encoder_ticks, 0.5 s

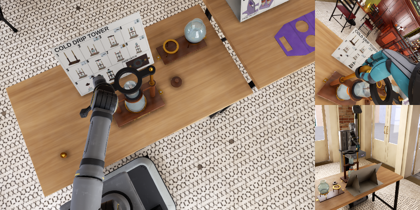R joints 9 0 -23 106 22 42 -36, 456 -183 373, 0 1 -100, 99 -15 0, 17, tips 12 25 104, 19 53 105, 3 56 106. Torso joints 572. Base. Camera 134 -228 1210, 21 -12 -97, -48 -88 0
2149,2049,1783,3255,2297,2521,1640,17,12,25,104,19,53,105,3,56,106,572,0,0,2048

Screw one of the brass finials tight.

2141,2040,1790,3262,2244,2500,1721,3,17,49,94,17,36,99,3,44,101,572,0,0,2048
